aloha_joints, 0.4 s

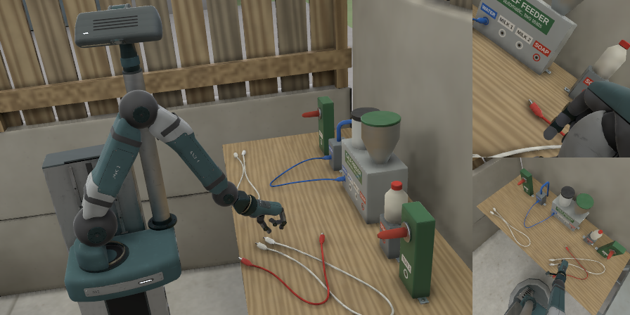R joints -97 24 129 -21 14, -22 514 922, -17 18 -97, 9 98 16, 13, tips 15 27 124, 15 67 125, 7 43 74. Torso joints 624. Base. Camera 1241 210 1780, -90 15 -42, 21 97 -11
[-1.685, 0.425, 2.248, -0.359, 0.252, 0.14, 0.015, 0.027, 0.124, 0.015, 0.067, 0.125, 0.007, 0.043, 0.074, 0.624, 0.000, 0.000, 0.000]

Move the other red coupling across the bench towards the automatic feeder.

[-1.713, 0.308, 2.361, -0.294, -0.018, 0.13, 0.015, 0.027, 0.124, 0.015, 0.067, 0.125, 0.007, 0.043, 0.074, 0.624, 0.000, 0.000, 0.000]
